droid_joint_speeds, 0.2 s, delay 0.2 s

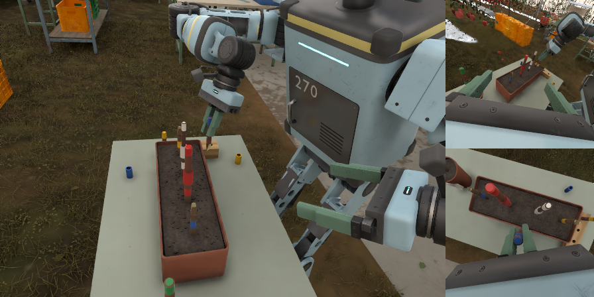R joints 107 31 -90 129 -111 88 84, 399 -73 294, 35 8 -93, 24 -97 0, 13. L joints 23 51 23 121 -66 79 -37, 397 305 419, 36 -87 -35, -92 -38 1, 110. Torso joints 473. Base. Camera 701 493 706, -43 -69 -59, -88 47 9

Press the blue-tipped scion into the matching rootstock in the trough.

[0.02, -0.75, 0.07, -0.65, 0.12, 0.35, 0.72, 1.00, 0.00, 0.00, 0.00, 0.00, 0.00, 0.00, 0.00, 0.00, 0.001, 0.000, 0.000, 0.00]
